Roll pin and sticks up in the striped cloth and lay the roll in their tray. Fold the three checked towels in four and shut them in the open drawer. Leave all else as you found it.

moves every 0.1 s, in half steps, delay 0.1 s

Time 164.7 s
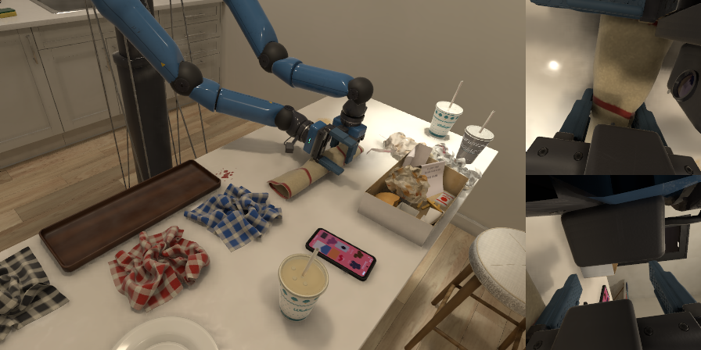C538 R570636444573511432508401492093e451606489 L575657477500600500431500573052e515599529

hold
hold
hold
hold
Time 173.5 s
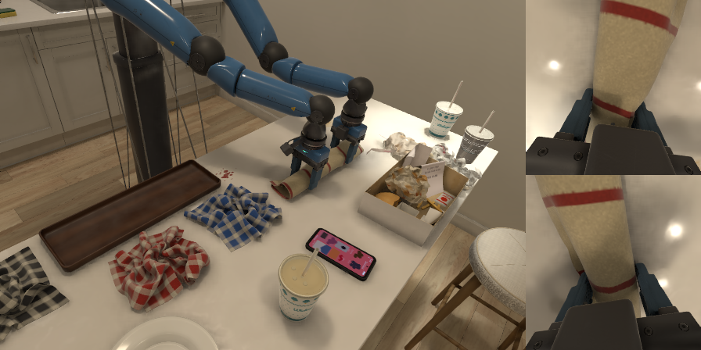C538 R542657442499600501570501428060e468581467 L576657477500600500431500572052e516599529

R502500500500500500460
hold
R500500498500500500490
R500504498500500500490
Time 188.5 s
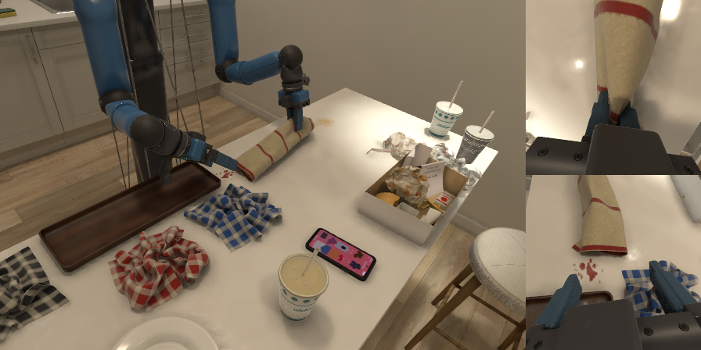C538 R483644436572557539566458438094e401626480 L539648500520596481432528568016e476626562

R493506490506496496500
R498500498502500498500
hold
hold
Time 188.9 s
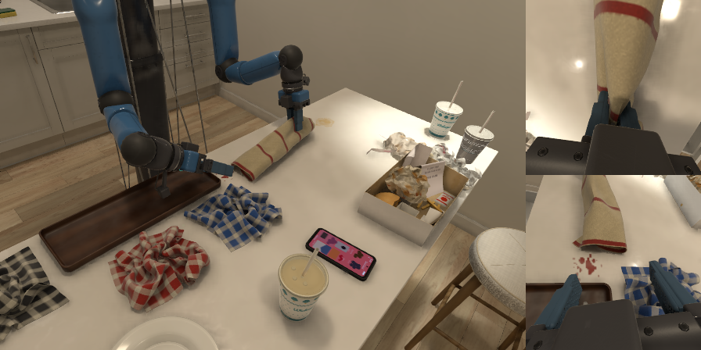C538 R482644434574552544566458438094e401625478 L539648500520596481432528568016e476626562

R504496506496502506500
R511490511493506512500
R519482517489508519500
R523478523485510523500
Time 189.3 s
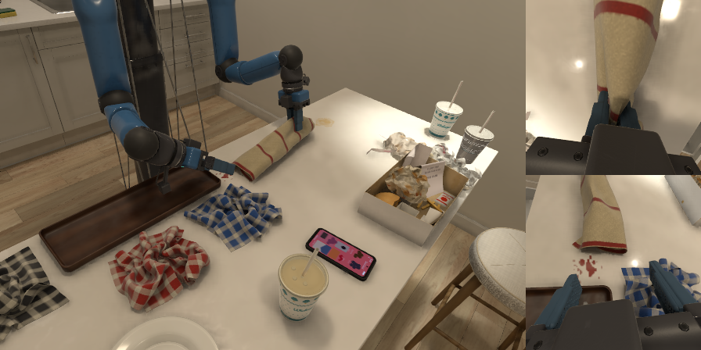C538 R483643436571558539567460437094e401626480 L539648500520596481432528568016e476626562

R525480527483512525500
R526486529483512527500
R528494531485510527500
R530500530485510525500
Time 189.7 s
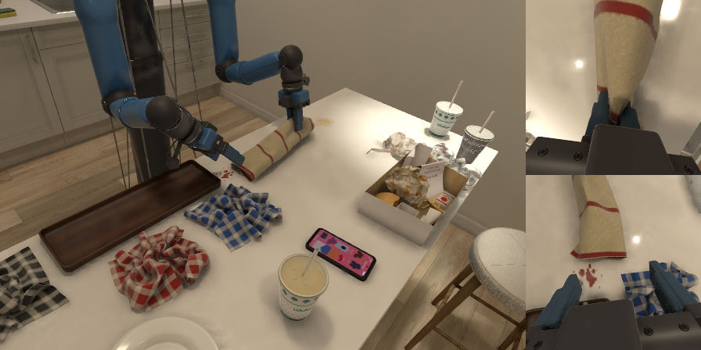C538 R489639442561575525569466436094e404625482 L539648500520596481432528568016e476626562

R530504530485508525500
R530504532485508527500
R532502532483508527500
R534502534483506527500
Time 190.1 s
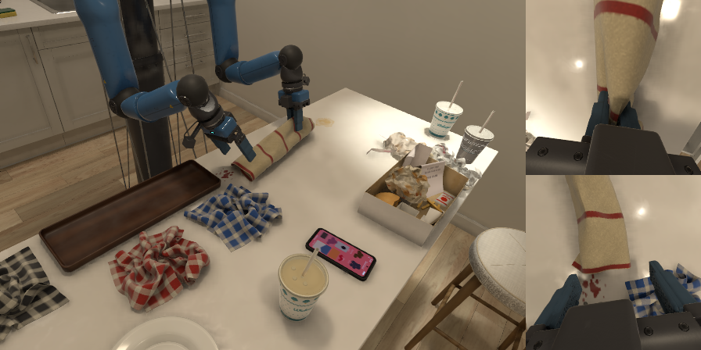C538 R496640449545588512571473435094e411624482 L539648500520596481432528568016e476626562

R536504536486506529500
R538504536485508527500
R538504536485508527500
R538504536485506527500
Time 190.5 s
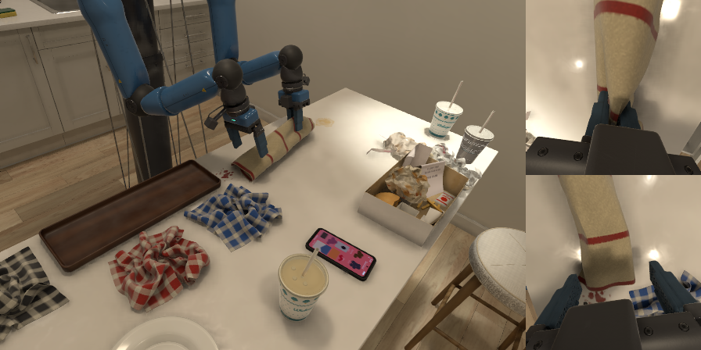C538 R504641456526597499572480434094e424621482 L539648500520596481432528568016e476626562

R532502528487506521500
R523502521491504515500
R511502511496502508500
R502500504
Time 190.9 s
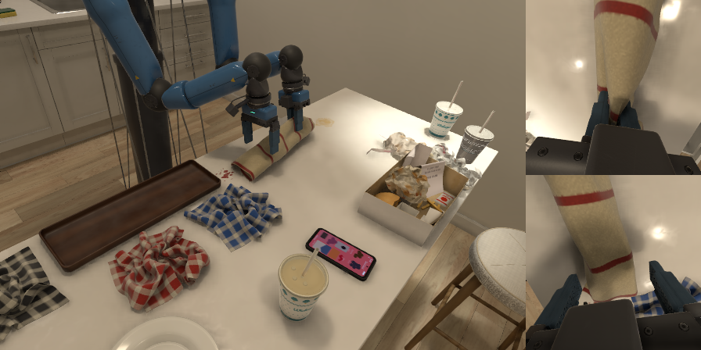C538 R510642462511599490572485433094e433617484 L539648500520596481432528568016e476626562

hold
hold
hold
hold
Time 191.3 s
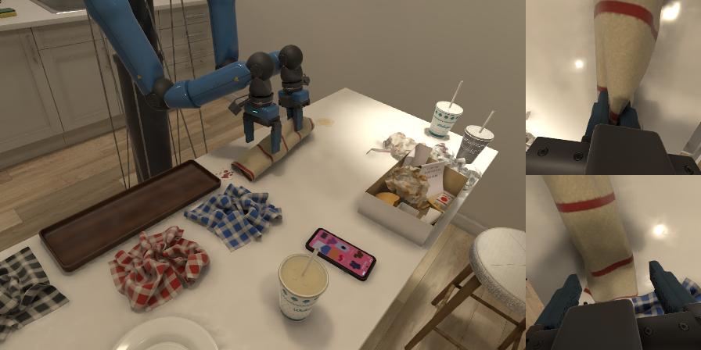C538 R510642462511599490572485432094e433617484 L539648500520596481432528568016e476626562

hold
hold
R511500515500498502500
R526504533502494506500
R537510546506492508500
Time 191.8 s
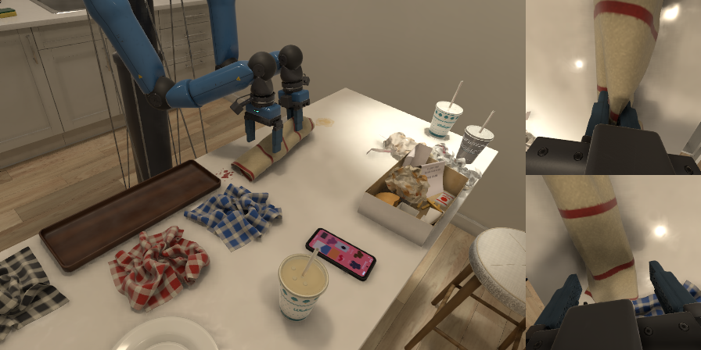C538 R513643465509599491574487434094e436616485 L539648500520596481432528567016e476626562

R539518552509492510500
R533526546509492510500
R524532533511494509500
R513536519508496508500
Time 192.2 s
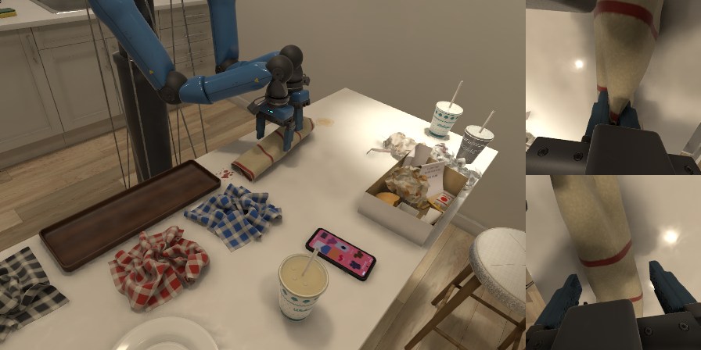C538 R520647474503600497578496437094e442613486 L539648500520596481432528568016e476626562

R505536510504498504500
R500534504502498502500
R498530500
R498522500
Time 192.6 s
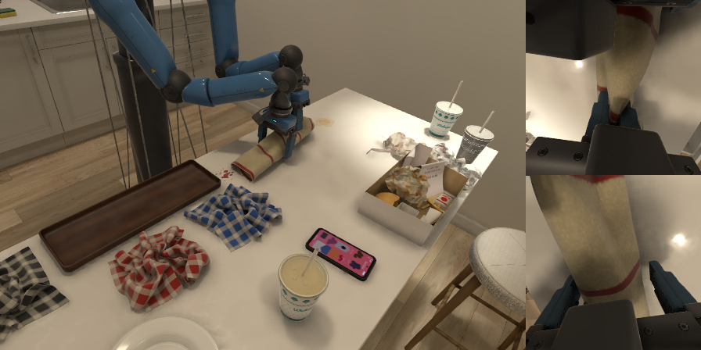C538 R521656476499600500579501439094e443612486 L539648500520596481432528568016e476626562

R500514500
R500506500
hold
hold
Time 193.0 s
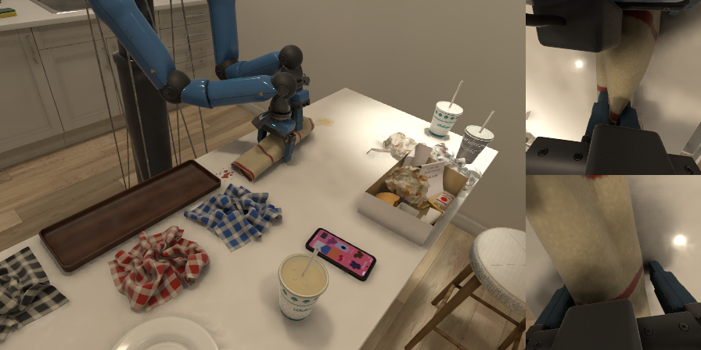C538 R521658476499600500579501439094e443612486 L539648500520596481432528567016e476626562

hold
hold
R498498500
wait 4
R500502500
R500506500
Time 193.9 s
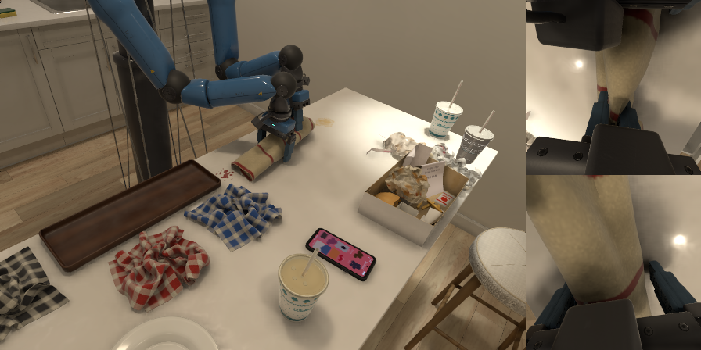C538 R521658476499600500579501439094e443612486 L539648500520596481432528567016e476626562

R500506500
R500504500
R500504500
hold
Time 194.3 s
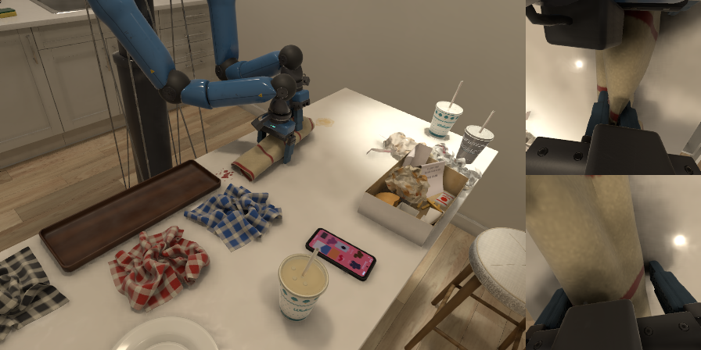C538 R521659476499600500579501439094e443612486 L539648500520596481432528568016e476626562

R500502500
hold
hold
hold
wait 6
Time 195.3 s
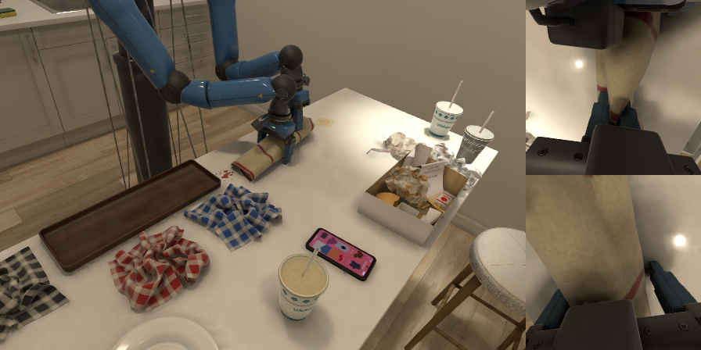C538 R521660476499600500579501439094e443612486 L539648500520596481432528567016e476626562

hold
hold
R500498500500500500491
hold
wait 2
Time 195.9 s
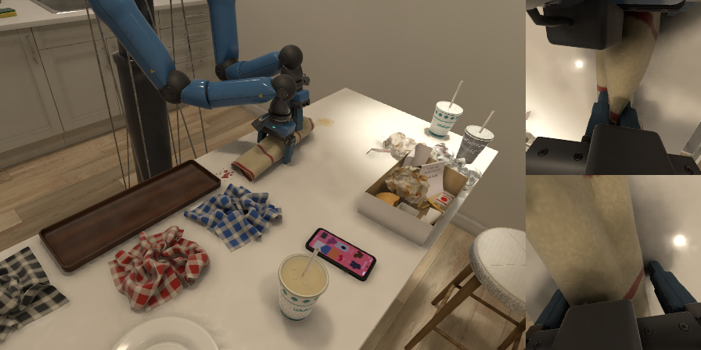C538 R521660476499600500579501439085e443612486 L539648500520596481432528567016e476626562

R500498500500500500491
hold
hold
hold
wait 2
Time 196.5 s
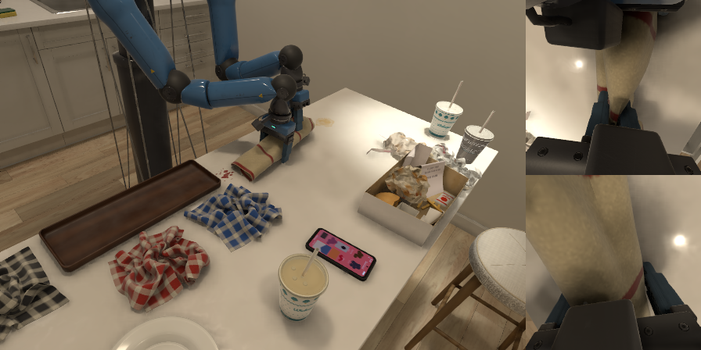C538 R521660476499600500579501439076e443612486 L539648500520596481432528568016e476626562

hold
hold
hold
hold
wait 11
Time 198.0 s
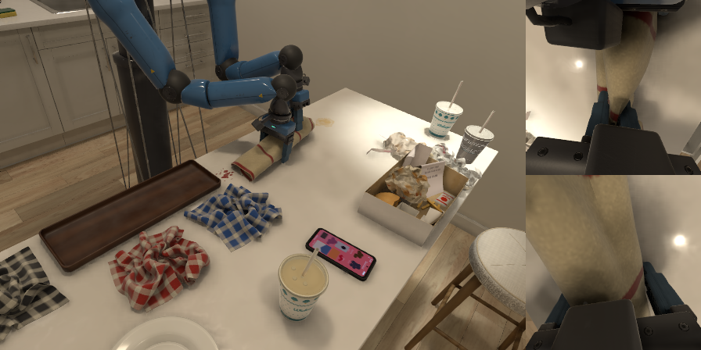C538 R521660476499600500579501439076e443612486 L539648500520596481432528568016e476626562

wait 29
R500500500500500500490
R500500500500500500490
R500498500500500500490
hold
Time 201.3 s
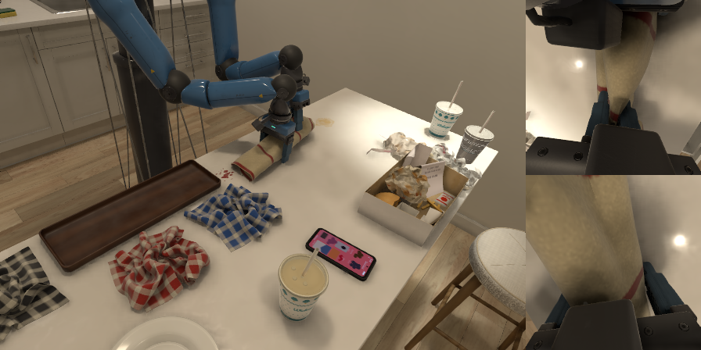C538 R521660476499600500579501439076e443612486 L539648500520596481432528567016e476626562

hold
hold
R500500500500500500492
hold
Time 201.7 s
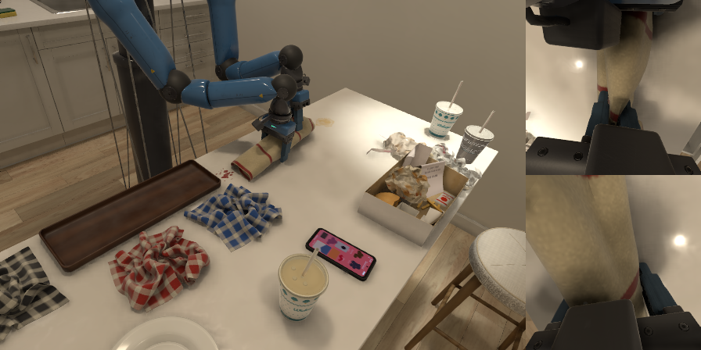C538 R521659476499600500579501439060e443612486 L539648500520596481432527568016e476626562

hold
hold
R500500500500500500494
hold
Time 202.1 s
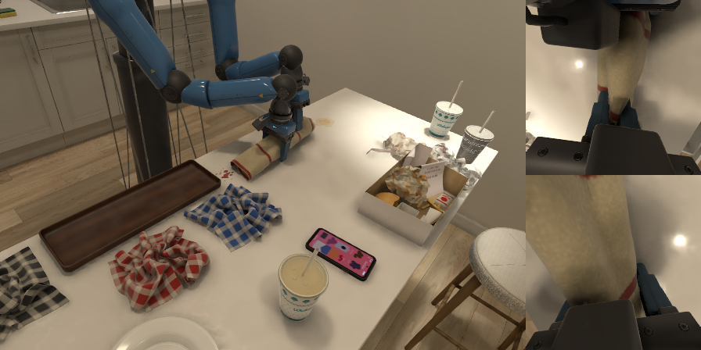C538 R521659476499600500579501439058e443612486 L539648500520596481432528568016e476626562

R500500500500500500490
R500500500500500500490
R500502500500500500490
R500502500500500500490
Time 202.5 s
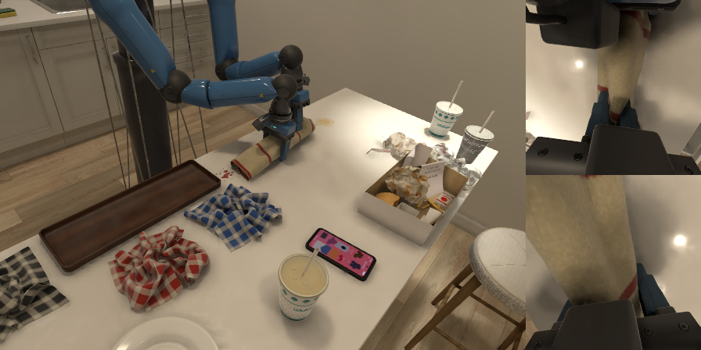C538 R521659476499600500579501439056e443612486 L539648500520596481431528567016e476626562

R500502500500500500490
hold
hold
hold
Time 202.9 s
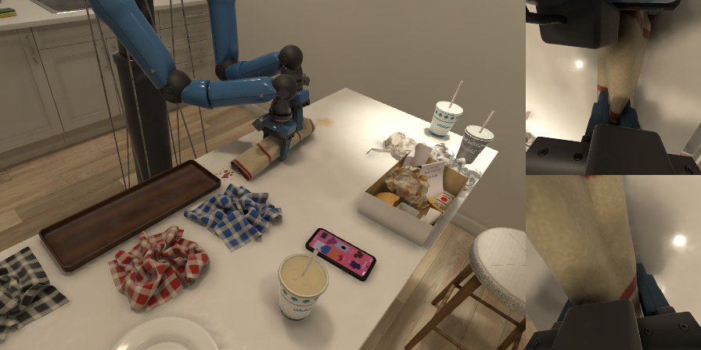C538 R522659476499600500579501439056e443612486 L539648500520596481431528567016e476626562

hold
hold
hold
hold
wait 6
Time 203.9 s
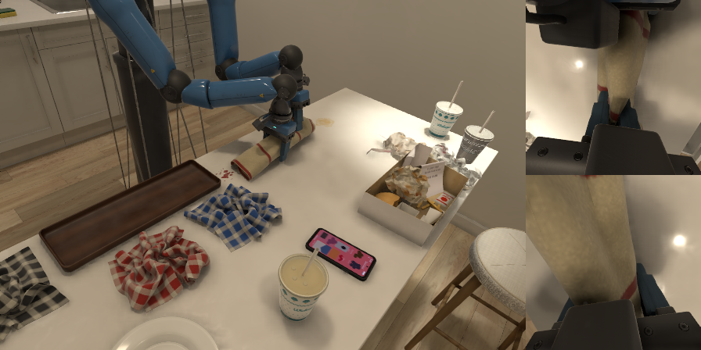C538 R521659476499600500579501439056e443612486 L539648500520596481431528567016e476626562

hold
hold
hold
hold
hold
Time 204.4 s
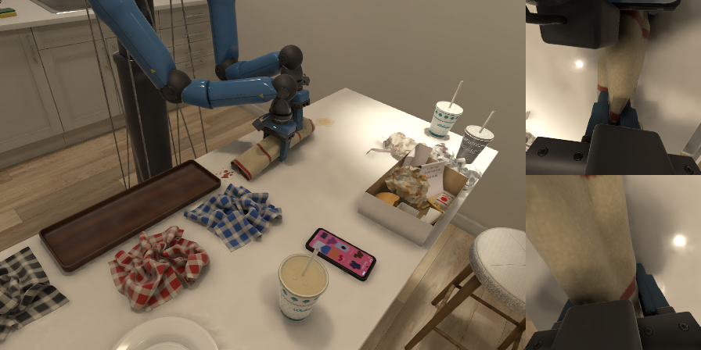C538 R521659476499600500579501439056e443612486 L539648500520596481431528567016e476626562

hold
R498500500
L498496498
R498498500 L498494498
R496496500 L496492500
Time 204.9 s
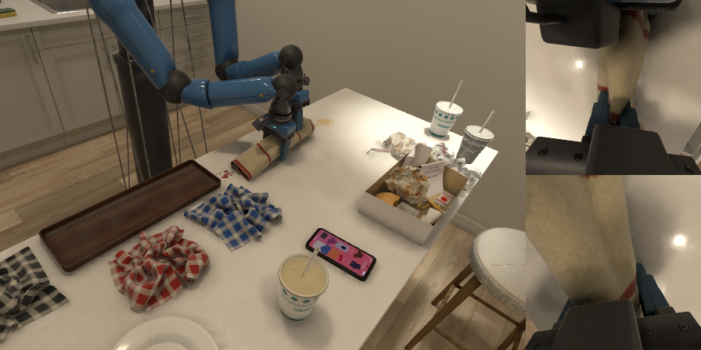C538 R521659476499600500579501439056e443612486 L539648500520596481431528567016e476626562

R496494500 L496492500
R496494500 L496492500
R498494500 L496492500
R498492500500500500500 L496492500
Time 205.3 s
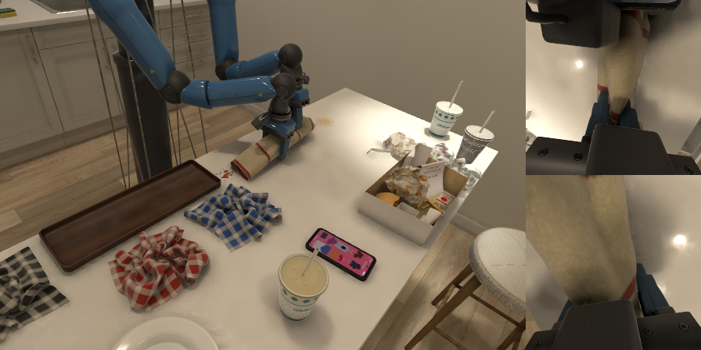C538 R521658475499600501579501438054e443612486 L539646500520596481431528567015e476626562

R496494500 L496492500
L496492500
R498496500
R498494500 L498496500
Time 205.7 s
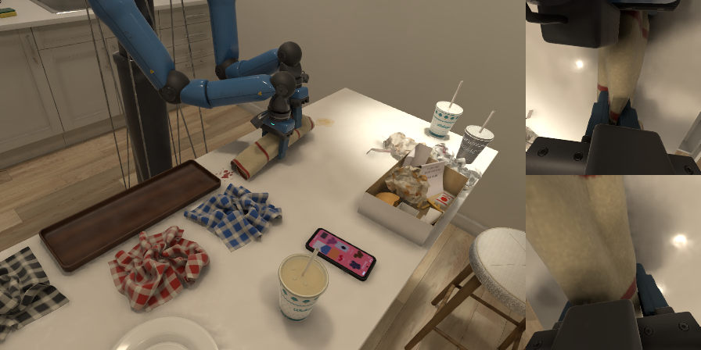C538 R520657476499600501579501438054e442612486 L538645500520596481432528567016e476626562

L498496500
hold
hold
hold
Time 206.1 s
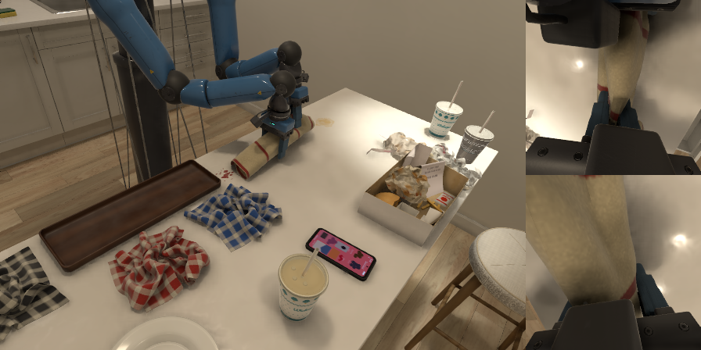C538 R520657476499600501579501438054e442612486 L538645500520596481432528567016e477626562

hold
hold
hold
hold
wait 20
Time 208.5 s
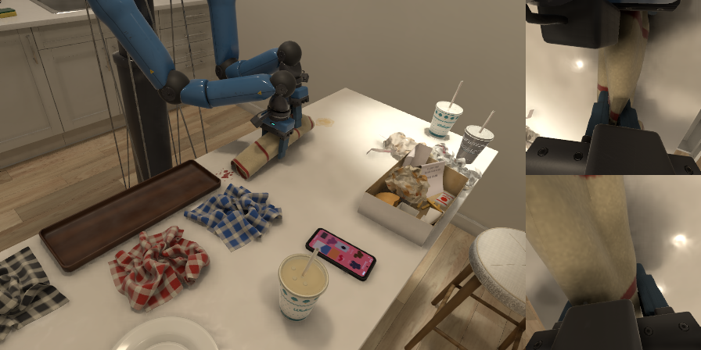C538 R520657475499600500579501438054e442612486 L538645500520596481432528567016e477626562

hold
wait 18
R492488498498502496500 L492488498496502498500
R484476495494504492500 L482476495494504494500
R473468489489504489500 L469468492489506491500
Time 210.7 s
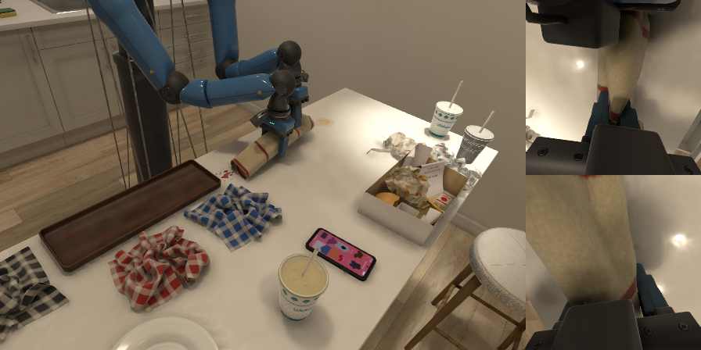C538 R519655475501600499578499438054e440614487 L537644500522595479433530568016e475626563

R463464482487504487500 L461466486487506489500
R453472477491506490500 L453474479489504491500
R448482471496506494500 L448484471494504492500
R444488463496504494500 L444490463496504494500
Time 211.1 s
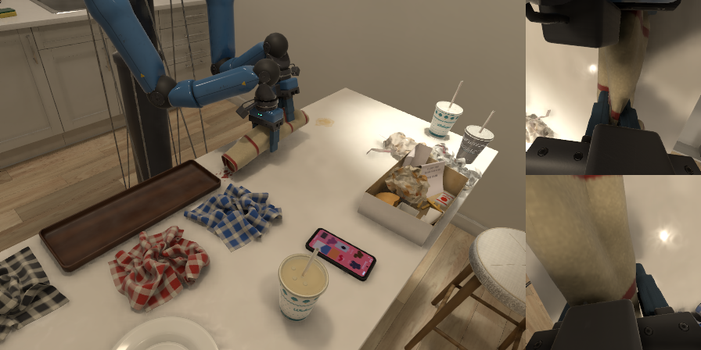C538 R510649471509599492575488436054e430619487 L528638496529592472438540567016e471627567

R440492457496504494500 L440492457496504496500
R435492453496504496500 L435494453496504498500
R433492452496504496500 L435494449496506496500
R437494449496504496500 L437496447496506496500
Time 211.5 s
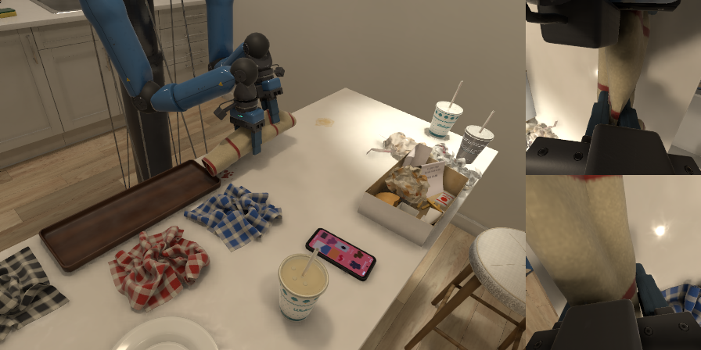C538 R497647461513599488573483434054e418623486 L515636486531590469441544568015e469627566

R441498449498502496500 L439496447496504498500
R443498449 L443498447
R445498447 L445498449
R447498447498500500500 L447498449
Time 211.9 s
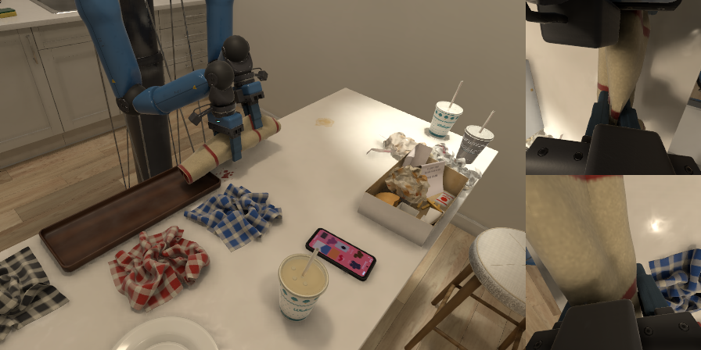C538 R484647450515598487572480433054e409625486 L502636474533588467443547568015e469626559

R447500449 L447498449
R447498449 L445498449
R447498447 L445498447
R447498447 L445498447
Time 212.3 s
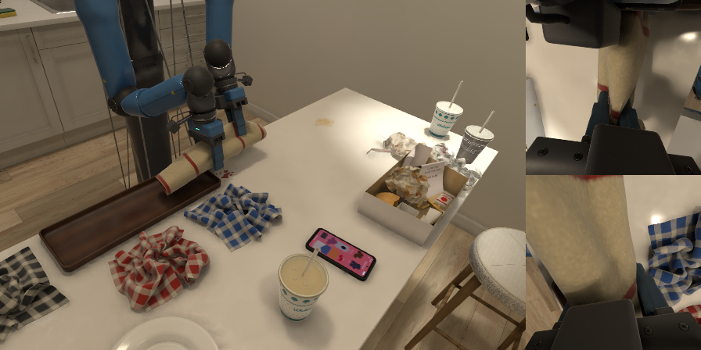C538 R472647438515598486572480433054e404626486 L490636463533588467443546568015e467624550

R447498447 L445498447
R447498447 L445498447
R447498447 L447498447
R447498447 L447498447
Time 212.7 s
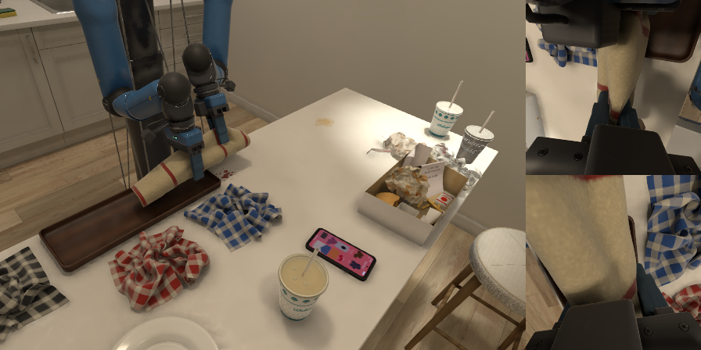C538 R460647426515598487572480433054e401626484 L479636451533588467443546568015e464621539

R447498447 L445498447
R447498447 L447498447
R451498451 L462498460
R470498470 L483498483
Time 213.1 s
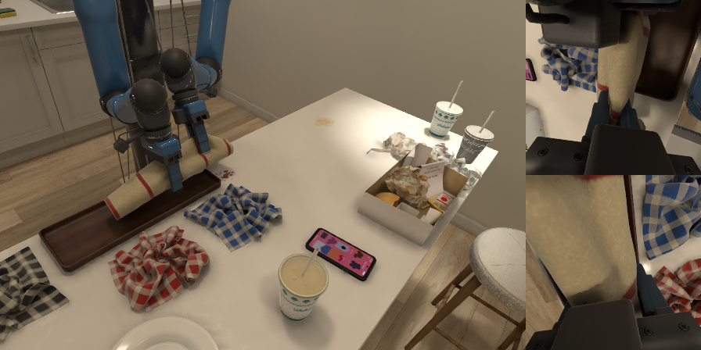C538 R449647414515598487572480433054e401626481 L467636439532589467443546568015e459616530

R489498489
hold
hold
hold
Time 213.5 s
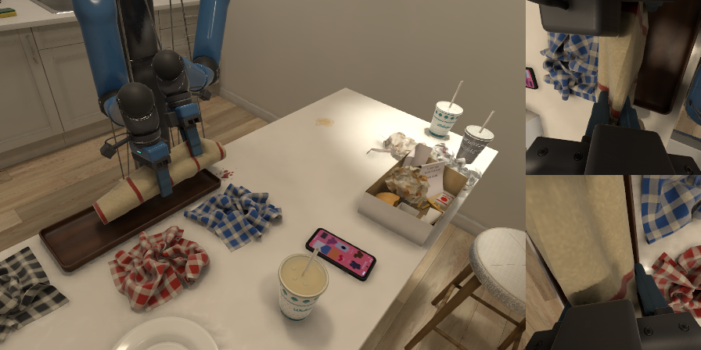C538 R446647412515598487572480433054e401626481 L466636437531588466443547568016e459616530

L504498506
hold
hold
hold
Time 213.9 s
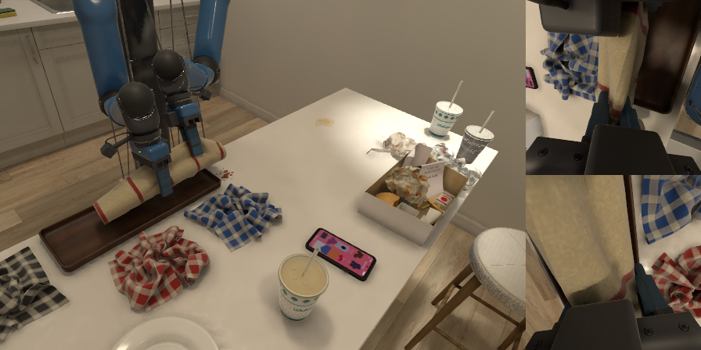C538 R446647412515598487572480433054e401626481 L465636437532588466443547568016e459616529

hold
hold
hold
hold
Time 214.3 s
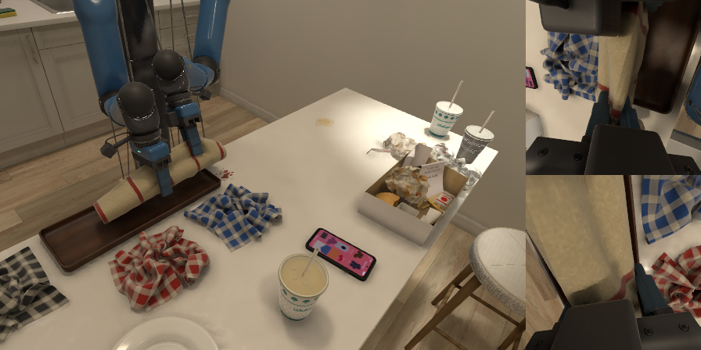C538 R446647412515598487572480433054e401626481 L466636437532588466443547568016e459616530

hold
hold
hold
hold
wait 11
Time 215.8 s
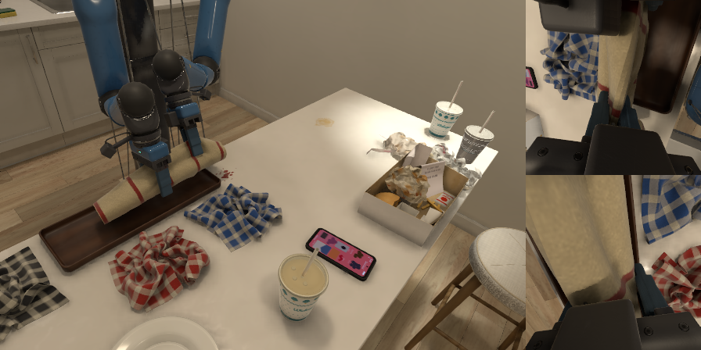C538 R446647412515598487572480433054e401626481 L466636437532588466443547568016e459616530

hold
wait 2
R500498500500502500490
hold
hold
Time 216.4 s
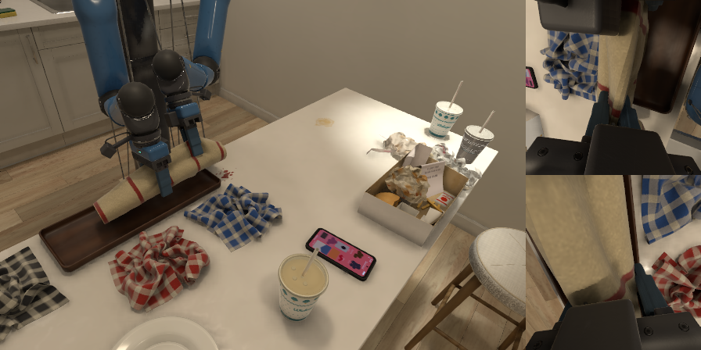C538 R446647412515598487571480433054e401626481 L466636437532588466443547568016e459616530

hold
R498500498
hold
hold
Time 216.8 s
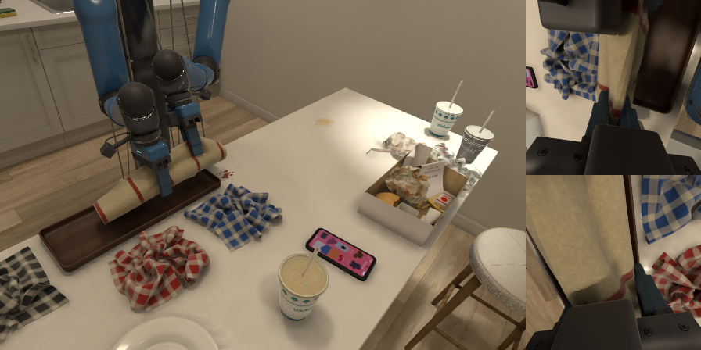C538 R446647412515598487571480433054e401626481 L466636437532588466443547568016e459616530

hold
hold
hold
hold
hold
